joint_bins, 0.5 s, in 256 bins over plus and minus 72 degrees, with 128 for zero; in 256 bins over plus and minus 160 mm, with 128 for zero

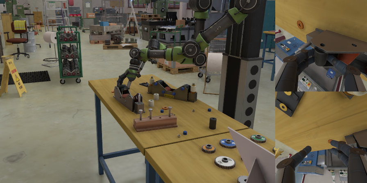R joints 4 -6 120 -52 -94 -78, 482 -370 149, 44 -26 -86, 34 94 -11, 50, tips 0 -34 146, 12 33 147, -12 32 146. L joints -40 41 47 -22 -84 -29, 648 -206 89, 45 -41 -79, -9 86 -50, 26, tips 0 22 145, 12 -22 146, -12 -21 146. Torso joints 749. Base. Camera 1155 1409 595, -34 -89 -30, -93 36 0

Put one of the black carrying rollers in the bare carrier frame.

128 128 128 128 128 128 101 128 128 128 128 128 128 128 128 128 128 128 127 128 128 128 23 128 132 129 128 124 130 128 125 129 128 128 128 128
